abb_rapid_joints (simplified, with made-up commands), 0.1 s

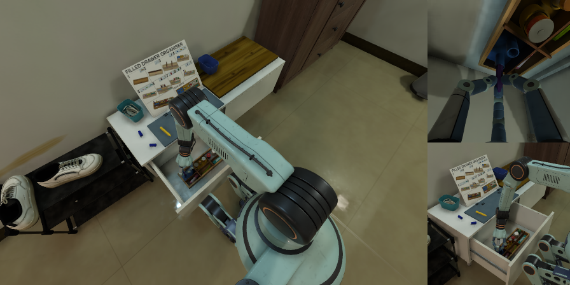R joints 1 73 82 47 33 135, 415 93 87, -20 40 -90, -98 -3 21, 8, tips 0 -11 146, 12 7 146, -10 6 146. Torso joints 2. Base. Camera 71 167 1048, 34 -32 -89, -68 -73 0
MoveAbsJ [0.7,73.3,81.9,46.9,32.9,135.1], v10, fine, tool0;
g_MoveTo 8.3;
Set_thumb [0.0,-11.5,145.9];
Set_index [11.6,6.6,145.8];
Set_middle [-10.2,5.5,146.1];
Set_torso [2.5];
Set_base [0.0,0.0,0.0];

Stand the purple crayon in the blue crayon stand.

MoveAbsJ [0.7,73.6,81.6,47.0,32.8,135.1], v30, fine, tool0;
g_MoveTo 0.0;
Set_thumb [1.0,-3.3,141.6];
Set_index [0.7,0.5,139.7];
Set_middle [-1.8,0.0,141.1];
Set_base [-0.1,0.1,0.0];
